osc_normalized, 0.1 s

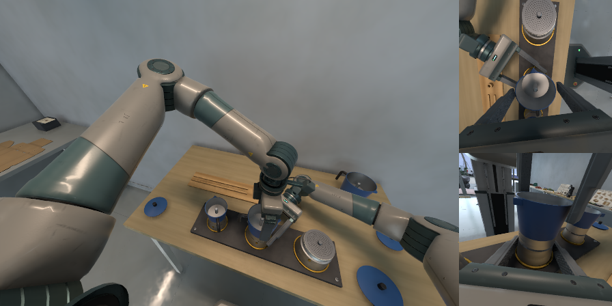R 420 -17 45, -75 57 -34, 60 80 0, 88. L 418 -16 148, 0 0 -100, -99 -15 0, 112. Base. Camera 139 22 641, 75 21 -63, 26 -96 0

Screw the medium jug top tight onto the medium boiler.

[0.000, 0.000, 0.000, 0.000, 0.000, 0.000, -0.22, 0.005, 0.002, 0.055, 0.001, 0.001, 0.155, -0.75, 0.000, 0.000, 0.000]
